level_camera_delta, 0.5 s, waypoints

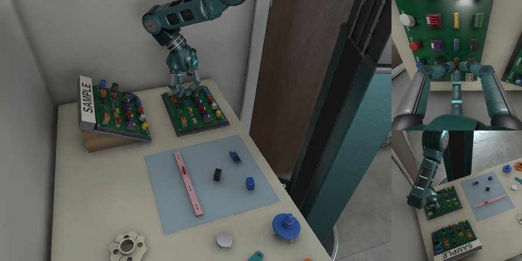R -43 561 815, 0 100 -4, -98 1 21, 8, tips 0 -13 152, 12 7 152, -9 5 151. Base. Camera 1370, 0 67 74, 100 0 0

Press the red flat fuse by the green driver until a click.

R503494497503466501492t500507501i493496501m505498501 B500500500
